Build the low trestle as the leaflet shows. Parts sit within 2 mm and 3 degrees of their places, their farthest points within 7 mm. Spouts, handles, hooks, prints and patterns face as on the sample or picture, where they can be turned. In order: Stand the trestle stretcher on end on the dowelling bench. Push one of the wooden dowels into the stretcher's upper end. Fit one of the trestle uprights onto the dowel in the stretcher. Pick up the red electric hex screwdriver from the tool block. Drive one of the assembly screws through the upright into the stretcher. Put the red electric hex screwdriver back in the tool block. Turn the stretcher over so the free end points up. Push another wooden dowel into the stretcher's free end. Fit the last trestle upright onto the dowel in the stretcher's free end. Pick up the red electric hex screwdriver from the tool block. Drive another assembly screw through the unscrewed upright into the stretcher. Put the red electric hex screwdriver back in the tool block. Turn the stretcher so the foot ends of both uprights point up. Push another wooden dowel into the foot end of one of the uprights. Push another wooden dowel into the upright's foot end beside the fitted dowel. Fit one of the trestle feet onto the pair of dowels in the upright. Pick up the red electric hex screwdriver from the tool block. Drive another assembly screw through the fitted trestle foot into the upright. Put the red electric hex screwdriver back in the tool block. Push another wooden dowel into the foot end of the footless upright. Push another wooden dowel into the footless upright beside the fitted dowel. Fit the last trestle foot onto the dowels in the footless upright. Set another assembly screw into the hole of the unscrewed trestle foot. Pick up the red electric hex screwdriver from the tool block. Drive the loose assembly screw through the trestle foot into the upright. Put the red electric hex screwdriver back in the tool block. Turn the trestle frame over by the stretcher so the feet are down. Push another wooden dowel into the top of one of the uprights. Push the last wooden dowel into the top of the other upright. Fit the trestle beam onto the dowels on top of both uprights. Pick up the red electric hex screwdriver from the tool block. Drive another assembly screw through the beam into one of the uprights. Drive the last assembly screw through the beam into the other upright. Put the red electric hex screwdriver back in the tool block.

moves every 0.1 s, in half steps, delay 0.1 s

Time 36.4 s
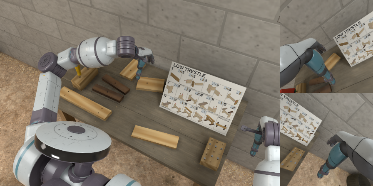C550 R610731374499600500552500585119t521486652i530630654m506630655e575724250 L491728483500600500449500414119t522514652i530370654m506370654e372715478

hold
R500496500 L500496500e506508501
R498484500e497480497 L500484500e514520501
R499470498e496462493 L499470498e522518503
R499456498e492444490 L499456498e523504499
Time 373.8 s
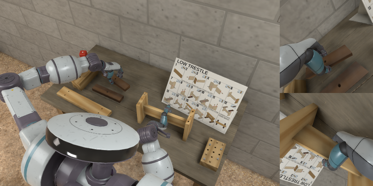C550 R523781450543484589506599515025t521529650i529581651m507567651e524818310 L444783517500600501428500430041t521473653i529412654m505412654e330711438

L550442444500536502500
L550446444498536500500
L551446442498536500500
L551444442498538500500
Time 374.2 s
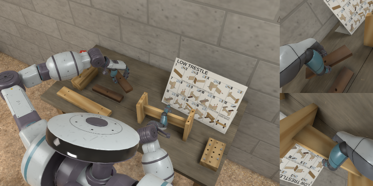C550 R523781450544484589506599515025t521529650i529581651m507567651e524818310 L456770503499600501411500455041t521473653i529412654m505412654e332709440

L551444442498538500500e522486518
L552444445498536500500e526484521
L553444443498536500500
Rt504543485i501484497m500490496 L551446442498536500500
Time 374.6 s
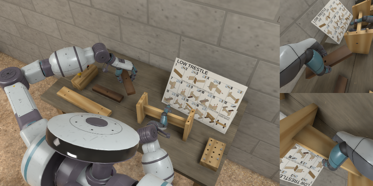C550 R523781450544484589506599515025t521529650i529581651m507567651e524819310 L466759492500600500402500478041t521473653i529412654m505412654e337706444

L551444442500536500500
L553446443500536500500
L553448443498536501500e548486530
L553454441498536501500e552488531
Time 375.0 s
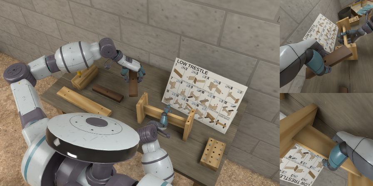C550 R523781450544484589506599515025t521529649i530582652m506566651e524819310 L477748480500600501400500505041t521473653i529412654m505412654e345704450

Re501498496 L556464437498536500500e555490530
L559476436498536500500e559498529
Re503498497 L558486438498536500500e561498529
L554500439498532500500t505449480e559502527
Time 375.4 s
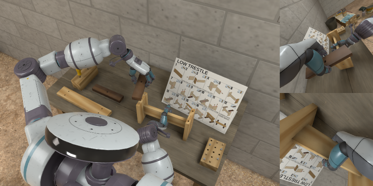C550 R523781450543484589506599515025t522528650i530581652m506566651e524818310 L491743464500600500406500535041t521473653i529412654m505412654e357703456

L542500453500524500500
L528494470500516500500
L512498484
L503500495498502500500
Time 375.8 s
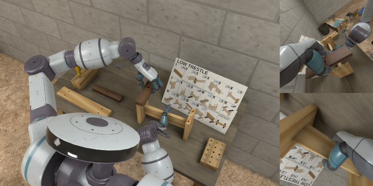C550 R523781450544484589506599515025t521529650i530582652m506566651e524819310 L496742459499600500410499544041t521473653i529412654m505412654e365704459

hold
hold
hold
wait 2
L489504495
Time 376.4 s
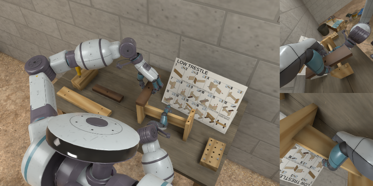C550 R523781450544484589506599515025t521529650i530582652m506566651e524819310 L496742459500600500410500545041t521473653i529412654m505412654e365704459

L475512492
L462518489
L458520486498500500500
L466524488
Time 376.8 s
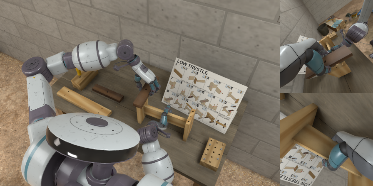C550 R523781450543484589506599515025t522529650i530582652m506566651e524819310 L489746456500600499410500545041t521473653i529412654m505412654e358706456

L479526493
L490524498t504449479
L498518500e495500497
Re504498499 L500512500e498496500
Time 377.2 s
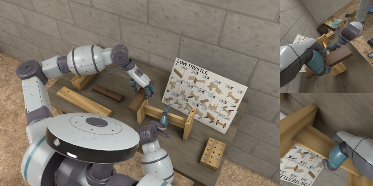C550 R523781450544484589506599515025t521529650i530582652m506566651e524818310 L486751455500600499410500545041t520473653i529412654m505411654e354707454

L500506500
L500506500
L502502500
hold
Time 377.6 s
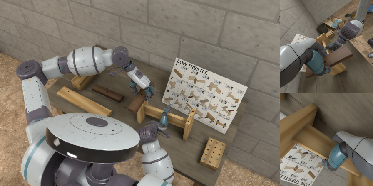C550 R523781450544484589506599515025t522529650i531582652m506566651e524818310 L486753456500600499410500544041t519473653i529412654m505411654e355707454

L500504500
hold
hold
hold
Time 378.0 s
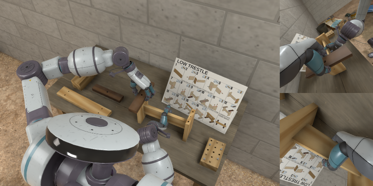C550 R523781450544484589506599515025t522529650i531582652m506566651e524818310 L486753456500600499410500544041t520473653i529412654m505411654e355708454

hold
L500506498
L500514498
L500518500
L500520500
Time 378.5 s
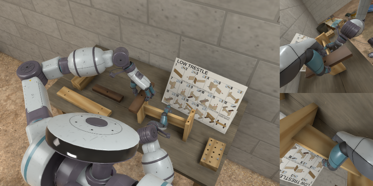C550 R523781450544484589506599515025t522529650i531582652m506566651e524818310 L486754456500600499410500544041t520473653i529412654m505411654e355708454

L500524498
L500528500
L500532500t508449479
L500536500
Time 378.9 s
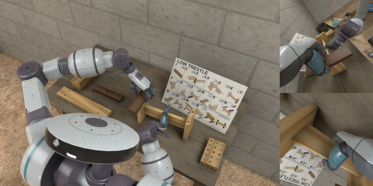C550 R523781450544484589506599515025t522529650i531582652m506566651e524818310 L486756455500600499410500544041t520473653i528412654m505411654e354709454

L500538500
L500538500
L498538500
hold
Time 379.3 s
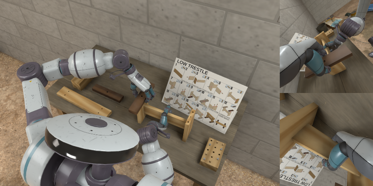C550 R523781450544484589506599515025t522529650i531582652m506566651e524818310 L486757455501600500410501545041t520474653i528413654m505412653e354710454

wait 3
L500536500
Rt504543486i499483496m500491497 L500540500
L498540500
hold
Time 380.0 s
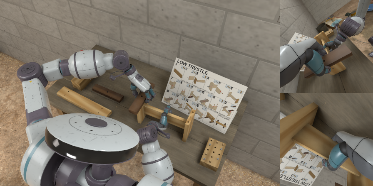C550 R523781450544484589506599515025t522528650i530581652m506567651e524818310 L486759455501600500410501545041t520474653i528413654m505412653e354710454

hold
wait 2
L500522500
L500512500
L498504500
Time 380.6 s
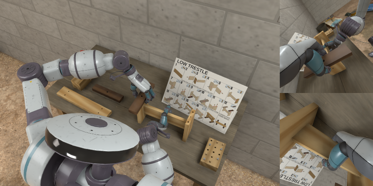C550 R523781450544484589507599515025t522528650i530581651m506567651e524818310 L486758455500600499411500545041t520474653i528413654m505412653e354710454

L498498500t505460487i501526492m501513496e500492500
Lt501486497i500509498m500504499
Lt499500500i499500500m499500500
L500498498t499500500i499500500m500499500
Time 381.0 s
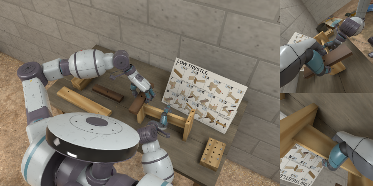C550 R523781450544484589507599515025t522528650i530581651m506567651e524818310 L486758455500600499410501545045t520476653i528411654m505411654e354710454

Lt499500500i500499500
Lt500499500m500499500
Lt500501500i500497500m500497500
Lt501506499i501493500m500492500
Lt501509499i501490500m500490500
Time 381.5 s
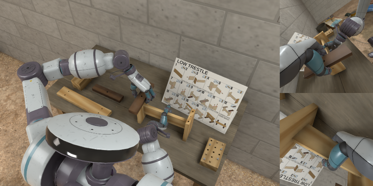C550 R523781450544484589507599515025t522528650i530581651m506567651e524818310 L486758455500600499410500545055t520480653i529406654m505405654e354709454

Lt501506500m500492501
Li501497500m500497500
Lt500499500m501500500
Lt500499500
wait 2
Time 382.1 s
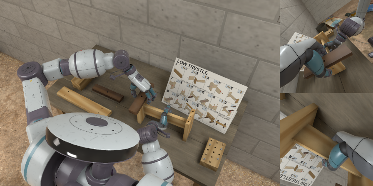C550 R523781450543484589507599515025t522528650i530581651m506567651e524818310 L486758455500600499410500545063t521484653i530401654m506400654e354709454

L500480500
L495456503t500498500i500502500m500501500
L480438514504498499500t500499500i500501500m500500501
L460434528509496496500t501487500i500508500m500504500
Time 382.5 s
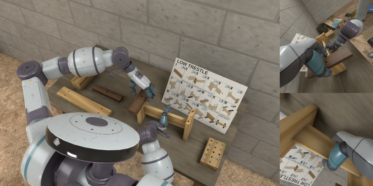C550 R523781450543484589507599515025t522528650i530581651m506566651e524818310 L485750457500600500410500544062t521483653i530402654m506400654e353707454

L438448543514492493500t500499500i500501500m500501500e436474466
Rm501490495 L419468555518490494500t500495500i500504500m500502500
L411478561520490494500t500504500i500498500
L413480561520490493500
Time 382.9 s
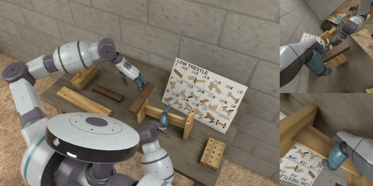C550 R523781450543484589507599515024t522528650i530581651m506565650e525818310 L466741470505599515407499537054t521479653i530405654m506403654e338703445

Rm501492497 L415482562520490493500
L413482561520490494500
L413484561520490494500
L413484561520490494500
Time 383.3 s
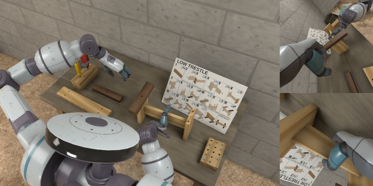C550 R523781450543484589506599515024t522528650i530581651m507566650e525818310 L450737483509596528405500531057t521481653i530404654m506403654e322703432

L413488561520490494500
L413490561520490494500
L413494561521490497500
L415496562521490497500
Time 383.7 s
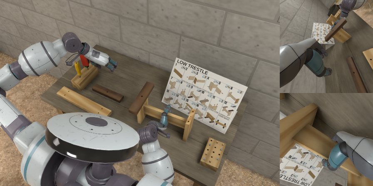C550 R523781450543484589506599515024t522528650i530581651m507566650e525818310 L431735497510590543403499524057t521481653i530404654m506403654e311702420

L415496562521490497500
L413500561521490497500
L413502563521488497500e468500455
L413502563521488497500e472504460
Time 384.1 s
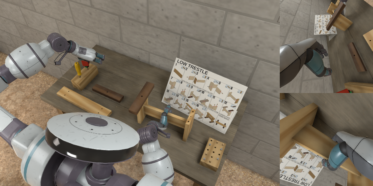C550 R523781450543484589506599515024t522528650i530581651m507566650e524818310 L412734511508582557401499516057t521481653i530404654m506403654e304701410

L415502564521490497500e476500463
L419504563521490497500e481498469
L434524562517492498500
Rt503543485m500493498 L453542559513494499500
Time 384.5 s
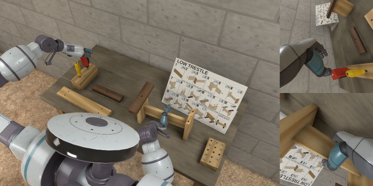C550 R523781450543484589506599515024t522528650i530581651m507566650e524818310 L395736526506573568400500509057t521481653i530404654m506403654e301701404

L479546546
L495538530
L503522513
hold
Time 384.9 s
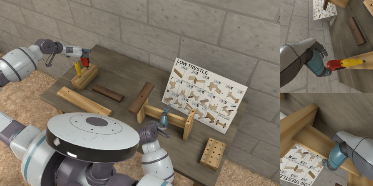C550 R523781450543484589506599515025t522529650i530581651m507566651e524818310 L392744533505571570400500508057t521481653i530404654m506403654e302701406

hold
hold
hold
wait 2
L499514506500504500500
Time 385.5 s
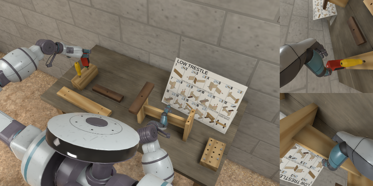C550 R523781450543484589506599515025t522529650i530581651m507566651e524818310 L392744533505571570400500507057t521481653i530404654m506403654e302701406

L498528516500506500500
L496538524500508500500
L498542526500508500500
L502542527
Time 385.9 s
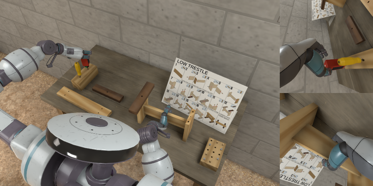C550 R523781450544484589506599515025t522529650i530581651m507566651e524818310 L392750537508571570401500512057t521481653i530404654m506403654e305702410

L502536527
L503528523
L502522517
L500512508
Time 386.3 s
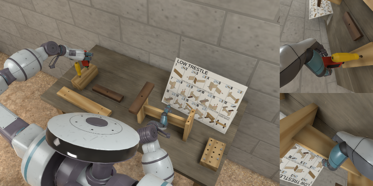C550 R523781450544484589506599515025t522529650i530581651m507566651e524818310 L392757542509571570401500513057t521481653i530404654m506403654e307704415

L500504502
L500500500
Lt500496500i500503500m500503500
Lt500495500i500505500m500505500
Lm500505500
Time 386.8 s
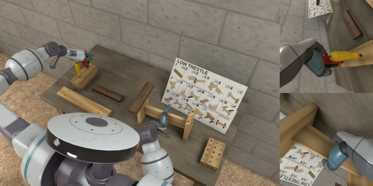C550 R523781450544484589506599515025t522529650i530581651m507566651e524818310 L392758543509571570401500513051t521478653i530406654m506406654e308704415

Lt500496500i500505500m500505500
Lt500497500i500505500m500505500
Lt500497500m500505500
Lt500497500i500504500m500505500
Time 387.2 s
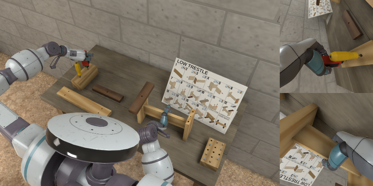C550 R523781450544484589506599515025t522529650i530581651m507566651e524818310 L392758543509571570401500513042t522474653i530412654m506411654e308704415

Lt500496500i500505500m500505500
Lt500501500i500499500m500501500
Lt501482496i500511497m500505498
Lt503462488i500523492m500511495
Lt506449479i500532488m500517493
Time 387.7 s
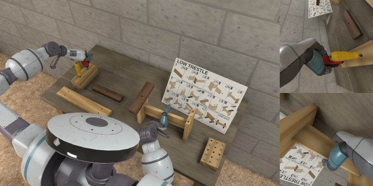C550 R523781450544484589506599515025t522529650i530581651m507566651e524818310 L392758543509571570401500513037t522472653i530414654m506415654e308704415

hold
Li499533488m500518494
hold
Lt506451479
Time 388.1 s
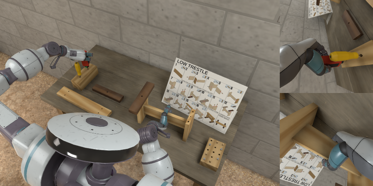C550 R523781450544484589506599515025t522529650i530581651m507566651e524818310 L392758543509571570401500513035t522471653i531415654m506415654e308704415

hold
L500488500
L500470500
L500448500
L500430498
L501420496
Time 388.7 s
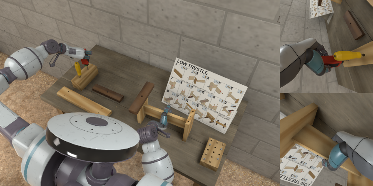C550 R523781450543484589506599515025t522529650i530581651m507566651e524818310 L392751543509571570401500513035t522471653i532415654m506415654e307703414

L503410497
L513410487500504500500
L532412469500508500500
L546416455500508500500
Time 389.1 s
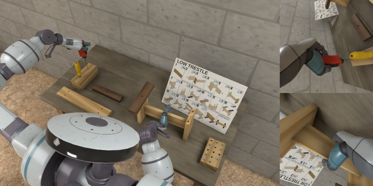C550 R523781450544484589506599515025t522529650i530581651m507566651e524818310 L396730540511571570401500516035t522471653i532415654m506415654e307702415

L551418451500510500500
L553420451500512500500
L553422451500512500500
L553422449500512500500
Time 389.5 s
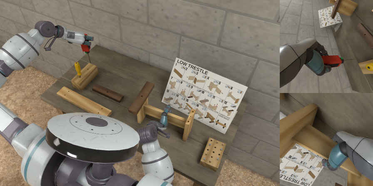C550 R523781450544484589506599515025t522529650i530581651m507566651e524818310 L406715530516571569403499523035t522471653i532415654m506415654e309701416

L551422449498510500500
L554424447498510500500
Re500500502 L559428444500512500500e516486520
L562438441500512500500
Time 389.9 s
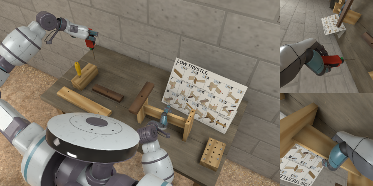C550 R523781450544484589506599515025t522529650i530581651m507566651e524818310 L419698518521571567405499531035t522471653i532415654m506415654e312699420

L570438430500514500500
L573450429500514500500
L572464431498512500500
L574476431499512498500
